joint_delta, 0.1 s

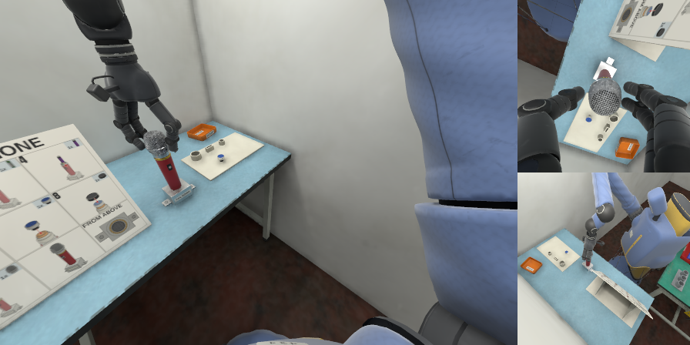R joints 133 6 -98 104 -76 41 126, 574 171 965, 0 -1 -100, 45 89 -1, 65, tips 0 -45 176, 15 43 178, -15 43 178. Torso joints 370. Base. Camera 138 -17 1195, 75 -14 -65, -18 -98 0

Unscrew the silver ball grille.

R501500498500501501498497t500503500i500497500m500497500 B500500500
